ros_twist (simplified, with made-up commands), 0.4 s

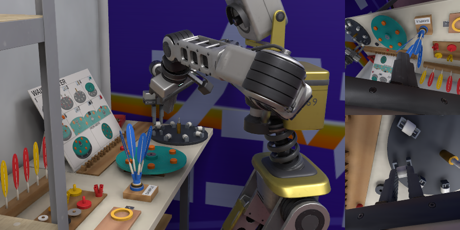R 293 -504 73, 0 0 -100, -98 -18 0, 17. L 310 99 291, 6 -57 -82, 77 55 -33, 0. Base. Camera 416 1164 582, -10 -95 -28, -99 11 1

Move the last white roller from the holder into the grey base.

right_twist: {linear: {x: 0.001, y: 0.000, z: -0.066}, angular: {x: 0.00, y: 0.00, z: 0.00}}
right_gripper: {position: 0.000}
left_twist: {linear: {x: 0.000, y: 0.000, z: 0.000}, angular: {x: 0.00, y: 0.00, z: 0.00}}
left_gripper: {position: 0.000}
cmd_vel: {linear: {x: 0.000, y: 0.000}, angular: {z: 0.000}}
